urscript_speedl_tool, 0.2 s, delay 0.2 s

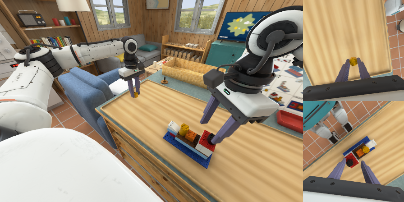R 189 281 186, 0 100 1, -12 -1 99, 60. L -97 361 484, 0 100 1, -68 0 -73, 30. Base. Camera 433, 0 65 76, 100 0 0

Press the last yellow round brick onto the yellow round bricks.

speedl(in_tool([-0.164, -0.176, 0.005, 0.00, 0.00, 0.00]), a=5) # right
rq_move(136) # right
speedl(in_tool([0.228, 0.005, -0.053, 0.03, 0.02, 0.24]), a=5) # left
rq_move(225) # left
set_base([0.000, 0.000, 0.00])
